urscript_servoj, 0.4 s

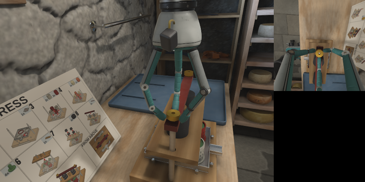R joints 114 -18 -105 77 117 -75 119, 469 290 236, 1 0 -100, 86 -50 1, 32, tips 0 -22 198, 19 12 199, -20 11 199. Torso joints 382. Base. Camera 428 622 453, 31 -85 -43, -95 -31 -6
servoj([1.9973, -0.3067, -1.8251, 1.3509, 2.0348, -1.3120, 2.0755])
rq_move(208)
set_thumb([0.000, -0.022, 0.198])
set_index([0.019, 0.012, 0.199])
set_middle([-0.020, 0.011, 0.199])
set_torso([0.382])
set_base([0.000, 0.000, 0.0000])

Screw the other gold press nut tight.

servoj([1.8994, -0.2810, -1.7270, 1.3618, 1.9012, -1.4062, 1.0670])
rq_move(197)
set_thumb([0.000, -0.025, 0.198])
set_index([0.023, 0.014, 0.200])
set_middle([-0.022, 0.012, 0.199])
set_base([0.000, 0.000, 0.0001])
